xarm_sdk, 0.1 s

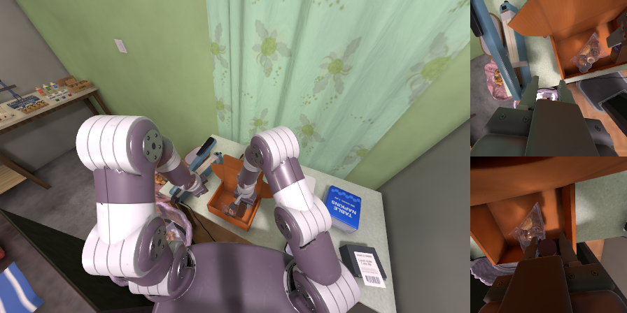R 364 -8 847, 1 0 -100, -38 -93 0, 40. L 381 189 954, 41 -5 -91, -72 -63 -29, 40. Base. Head 5 48. Camera 20 8 1580, 67 6 -74, 9 -100 0
right.set_servo_cartesian([364.2, -7.7, 847.1, -179.8, -0.3, -22.1])
right.set_gripper_position(361)
left.set_servo_cartesian([380.9, 188.6, 954.0, -162.2, -16.9, -54.5])
left.set_gripper_position(362)
base.move(0.0, 0.0, 0.0)
head.move(5.0, 48.0)

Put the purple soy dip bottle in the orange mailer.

right.set_servo_cartesian([363.5, -10.8, 807.0, -179.8, -0.3, -22.1])
right.set_gripper_position(345)
left.set_servo_cartesian([381.7, 188.7, 953.6, -162.2, -16.8, -54.5])
base.move(0.1, 0.0, 0.0)
